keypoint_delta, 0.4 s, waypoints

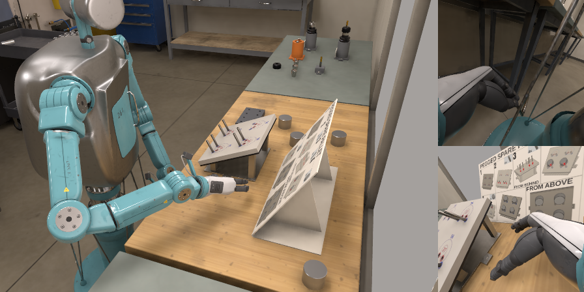R 8 703 903, 15 53 83, 97 6 -21, 96, tips 15 -12 123, 21 106 124, 4 106 125. L -299 1035 1062, -58 62 -53, -69 -3 72, 0, tips 12 -39 124, 21 -45 124, 4 -55 126. Base. Camera 1620, -1 53 85, 100 3 0

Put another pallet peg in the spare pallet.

R500500500500500500500500500 L498500493501500500501500500t503493498i500499500m500505498
